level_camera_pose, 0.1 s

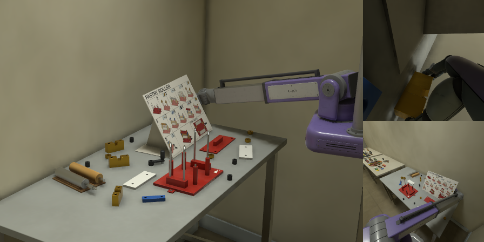R -70 909 2719, -71 50 49, -57 0 -82, 80, tips 15 1 122, 23 98 121, 6 95 123, -8 31 77, -18 32 70. Base. Camera 1800, 0 32 95, 100 -1 0
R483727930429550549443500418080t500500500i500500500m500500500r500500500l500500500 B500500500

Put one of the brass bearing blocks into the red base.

R483727930429550549443500418063t504557485i499474503m499468495r500499497l501499497
